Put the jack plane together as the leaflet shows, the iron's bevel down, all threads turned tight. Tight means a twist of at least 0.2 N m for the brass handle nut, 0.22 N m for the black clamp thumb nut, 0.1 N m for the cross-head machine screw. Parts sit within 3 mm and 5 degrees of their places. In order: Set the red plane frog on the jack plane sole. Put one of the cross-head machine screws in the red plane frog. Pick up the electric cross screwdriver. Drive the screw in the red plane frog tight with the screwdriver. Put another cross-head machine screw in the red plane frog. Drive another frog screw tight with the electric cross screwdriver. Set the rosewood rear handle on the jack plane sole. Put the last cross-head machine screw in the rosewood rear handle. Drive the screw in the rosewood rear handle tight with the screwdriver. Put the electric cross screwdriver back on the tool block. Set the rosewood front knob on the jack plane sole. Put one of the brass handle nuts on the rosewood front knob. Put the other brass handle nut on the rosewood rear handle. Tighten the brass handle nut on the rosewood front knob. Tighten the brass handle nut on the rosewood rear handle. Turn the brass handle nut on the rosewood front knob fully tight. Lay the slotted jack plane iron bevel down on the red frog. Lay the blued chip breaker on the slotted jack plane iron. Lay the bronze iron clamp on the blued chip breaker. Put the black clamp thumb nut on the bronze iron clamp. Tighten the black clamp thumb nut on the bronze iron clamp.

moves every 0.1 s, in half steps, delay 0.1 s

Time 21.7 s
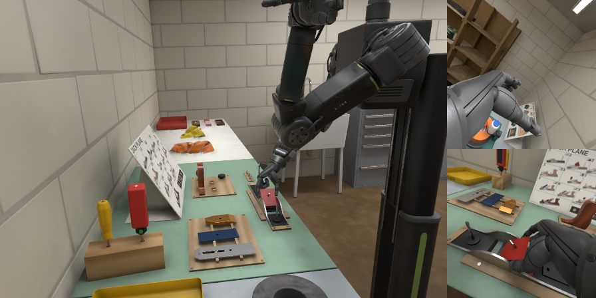C516 R537618501505588454400502492032t511511604i512575605m505538553r491536547l482535543e608564578 L526480365426514435435505575081t513510603i518411604m503410605r489410602l476412586e545543445

Rt500498500i500502500
R502490501t501490499i500507500m500499503r500499503l500500502
R502478501t501489499i500508500m500499506l500499503
R503458499t501492500i500504500m500498506r500499506l501498505
R503444499i500499500m500500505r500499504e488488518
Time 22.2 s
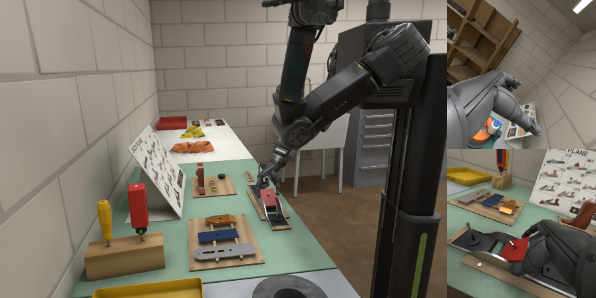C516 R537616501505589454400502492044t512503604i512582605m505537557r491535549l481534545e608564579 L525480365426514435435505575081t513510603i518411604m503410605r489410602l476412586e545543445

R501444498t500500501i500496501m500500504r500500503l500500503
R501454498t500501500i500496500r500500502l500500501
R501472498l500500501
Ri500498500r500500502l500500501
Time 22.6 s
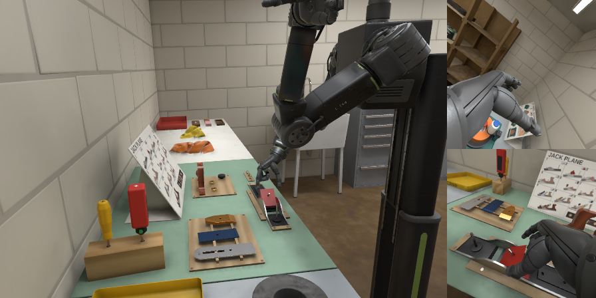C516 R537608501505589454400502492043t512502604i512578605m505536562r491534554l482533548e606562582 L525480365426514435435505576081t513510603i518411604m503410605r489410602l476412586e545543445

R503494499
Rl501500501
Rr500499501
hold
Ri500501500m500500501
